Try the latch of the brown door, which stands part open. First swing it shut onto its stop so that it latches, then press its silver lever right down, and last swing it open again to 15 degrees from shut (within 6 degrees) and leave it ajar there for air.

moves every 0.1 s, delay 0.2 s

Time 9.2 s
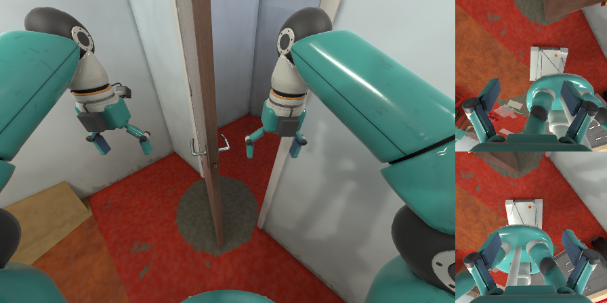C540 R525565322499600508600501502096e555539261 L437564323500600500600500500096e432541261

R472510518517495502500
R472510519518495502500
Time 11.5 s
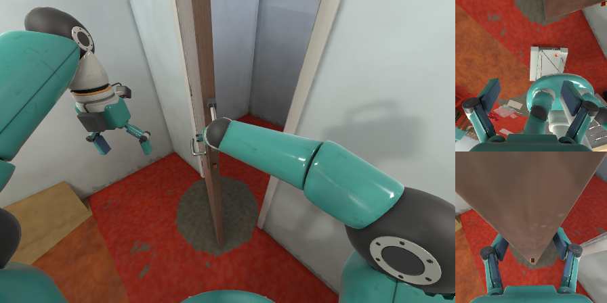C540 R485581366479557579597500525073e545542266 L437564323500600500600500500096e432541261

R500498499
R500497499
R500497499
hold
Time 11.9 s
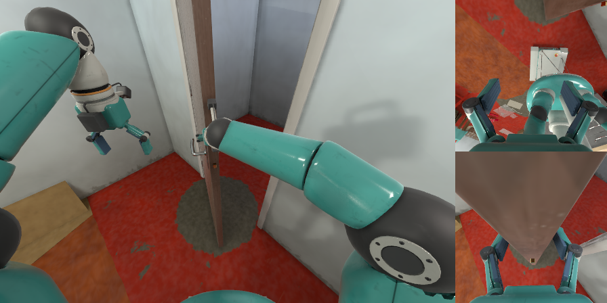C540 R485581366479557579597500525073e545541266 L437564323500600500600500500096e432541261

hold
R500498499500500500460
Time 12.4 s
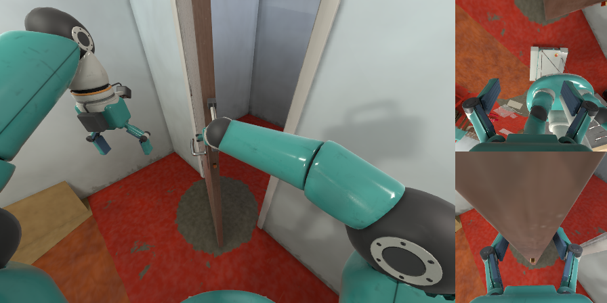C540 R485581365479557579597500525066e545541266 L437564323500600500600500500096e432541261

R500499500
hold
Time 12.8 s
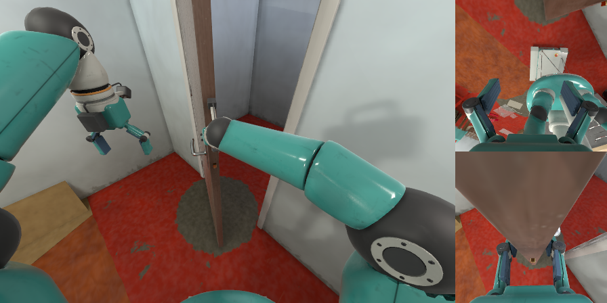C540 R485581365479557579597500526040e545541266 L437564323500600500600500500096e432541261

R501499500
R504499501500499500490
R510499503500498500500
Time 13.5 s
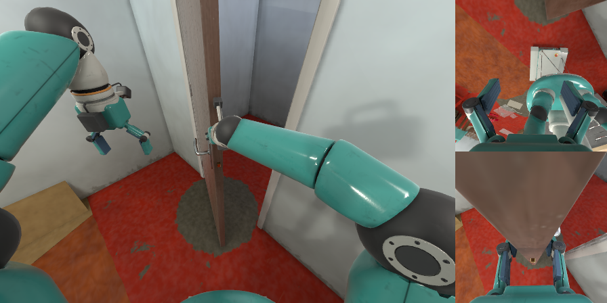C540 R492581368476557578596500530040e550541265 L437564323500600500600500500096e432541261

R541499516500494500500
R540499517500495500500
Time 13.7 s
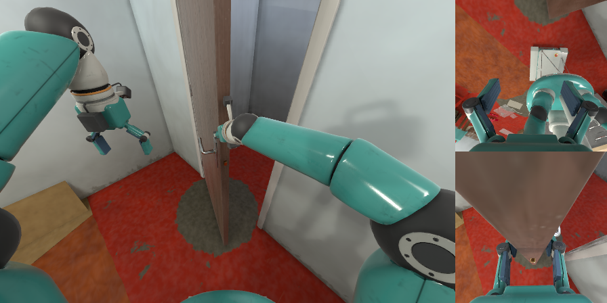C540 R500581371471557577594500535040e555541265 L437564323500600500600500500096e432541261

R537499517501495499500
R537499517501496499500
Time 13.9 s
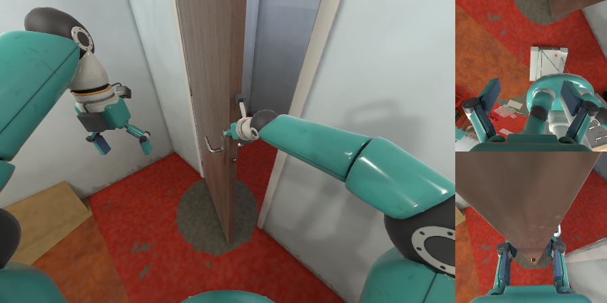C540 R508581374467557575592501540040e559542266 L437564323500600500600500500096e432541261

R539499520501496499500
R541499522500495499500
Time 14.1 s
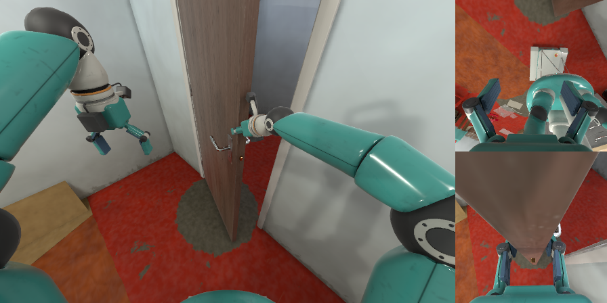C540 R516581378464557573590501544040e563543268 L437564323500600500600500500096e432541261

R545499526500494499500
R546499528501494499500
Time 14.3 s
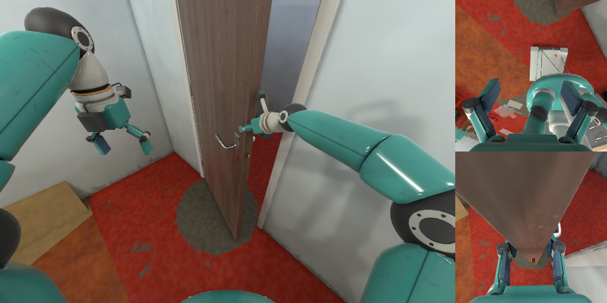C540 R525581382460557571587501548040e565546271 L437564323500600500600500500096e432541261

R543499528501494499500
R537499526501496499500
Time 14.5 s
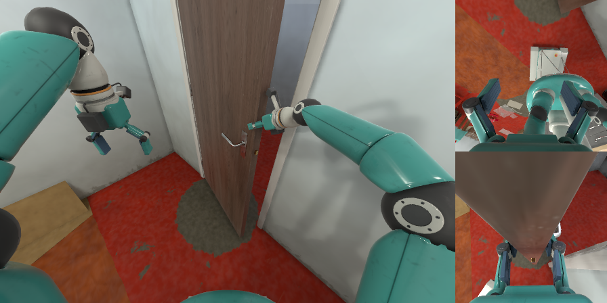C540 R534581388455557569584501554040e568550277 L437564323500600500600500500096e432541261

R528499520501497499500
R520499515501498499500
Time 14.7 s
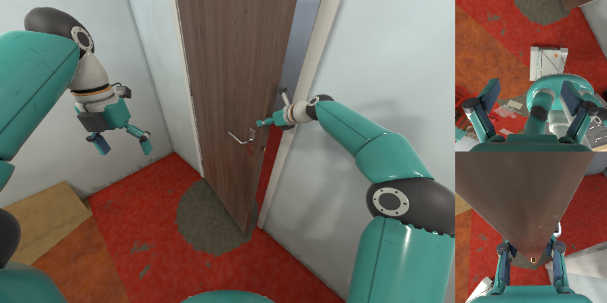C540 R543581394452557566581501558040e569556284 L437564323500600500600500500096e432541261

R512499509 L500498499
R506500504
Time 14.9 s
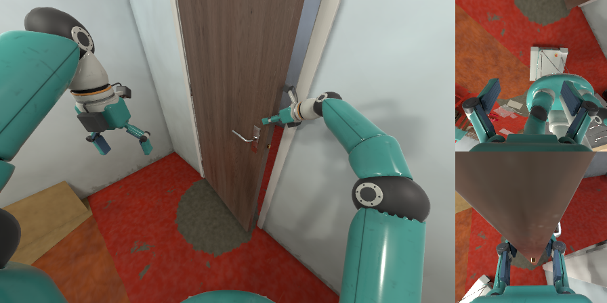C540 R547581397450557565580501560040e570562289 L437564323500600500600500500096e432541261

R503500501
hold
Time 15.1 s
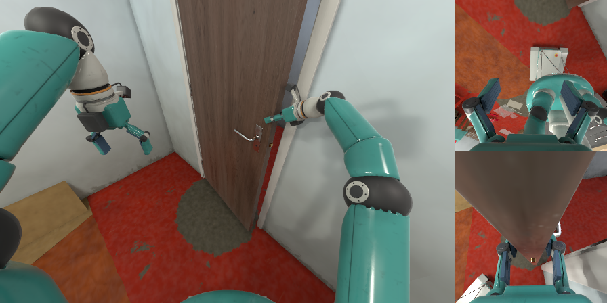C540 R549581398450557565579501561040e570564291 L437564323500600500600500500096e433541261

hold
R501500500500501499522
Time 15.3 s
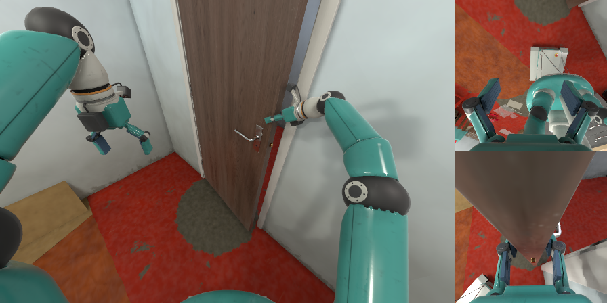C540 R549581398450557565579501561040e570564291 L437564323500600500600500500096e433541261

R501500500
hold
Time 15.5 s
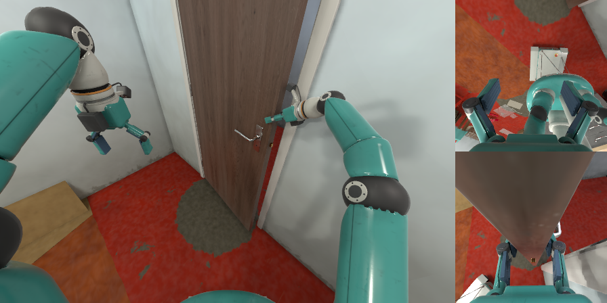C540 R549581399449557565579501561040e570565291 L437564323500600500600500500096e433541261

hold
R499498499500501499500
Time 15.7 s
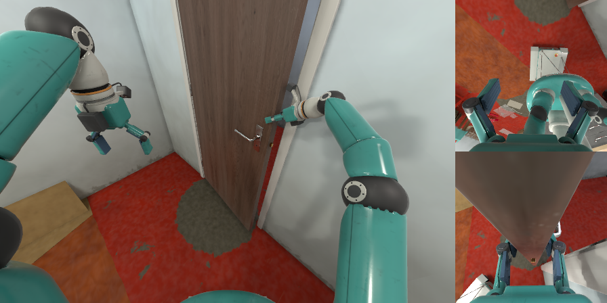C540 R549581399450557565580501561047e570565291 L437564323500600500600500500096e432541261

hold
R500498498
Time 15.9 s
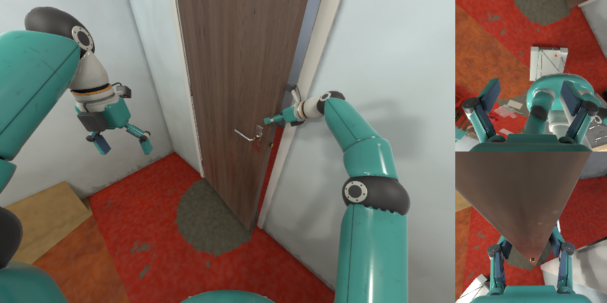C540 R549581399451557565580500560062e570564291 L437564323500600500600500500096e432541261

R505498493
R509497485501500499500
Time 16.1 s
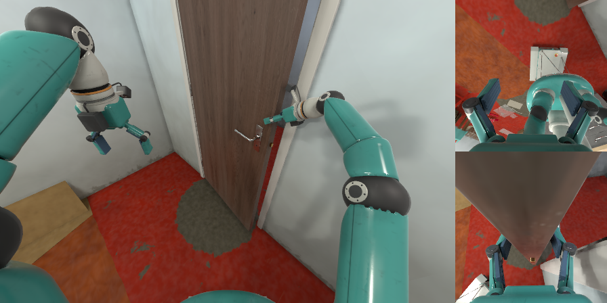C540 R549581398451558565580500560062e570564291 L437564323500600500600500500096e432541261

R510496474503501495500
R507496468505501490500
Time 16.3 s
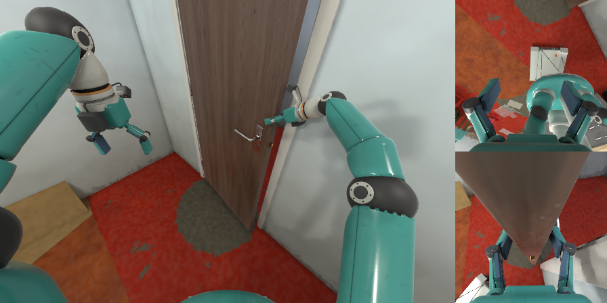C540 R551581396451557566580499560062e572561287 L437564323500600500600500500096e432541261

R499497469507500486500
R491499475508500483500
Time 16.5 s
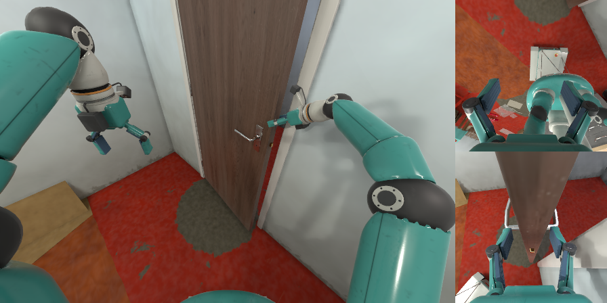C540 R553580389456558569580492559062e574553278 L437564323500600500600500500096e432541261

R485501481508501482500
R482501485508502483500
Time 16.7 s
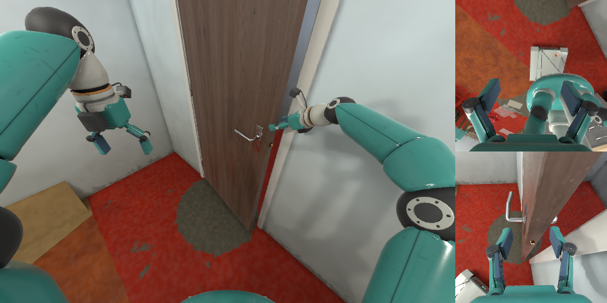C540 R551580384463558572579478558062e574548270 L437564323500600500600500500096e432541261

R481502488507501484500
R481503492507501485500
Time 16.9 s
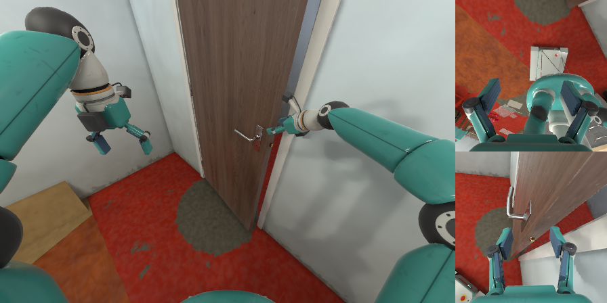C540 R547581381471558576576465555062e572544265 L437564323500600500600500500096e433541261

R482503495506501486500
R484503497506500488500
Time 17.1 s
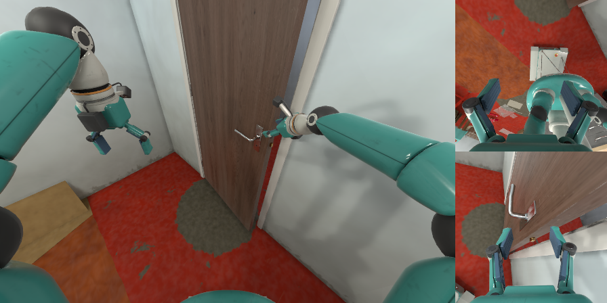C540 R543582379478557579572454553062e570543263 L437564323500600500600500500096e432541261

R486503499506500489500
R486505500506501489492
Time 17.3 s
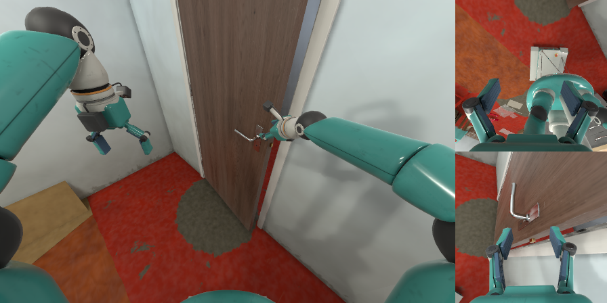C540 R540583378484555582567445550062e569542262 L437564323500600500600500500096e433541261

R485505501506501488500
R484506502506501487500
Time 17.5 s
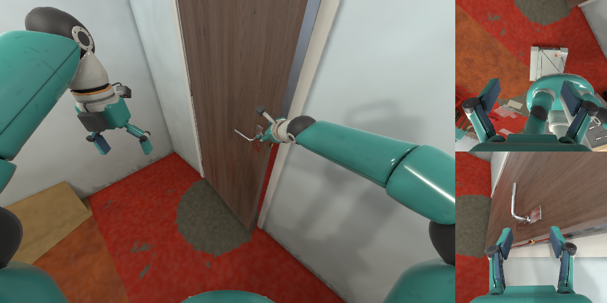C540 R536584378488553584562438547062e567542262 L437564323500600500600500500096e432541261

R483507503507501486500
R482508505508501485500
